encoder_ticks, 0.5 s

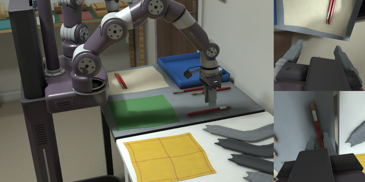R joints 10 43 8 89 1 38 -11, 524 -264 51, 6 0 -100, 2 -100 0, 26. L joints 43 0 28 113 14 50 -143, 282 336 145, 0 -26 -97, -100 0 0, 94. Torso joints 642. Base. Camera -84 -1514 766, 22 88 -43, 96 -26 -5
2156,2535,2134,3057,2060,2476,1919,26,2536,2044,2363,3339,2210,2620,422,94,642,0,0,2048

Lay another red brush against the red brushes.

2154,2556,2145,3050,2060,2450,1922,26,2536,2044,2363,3339,2210,2620,422,94,642,0,0,2048
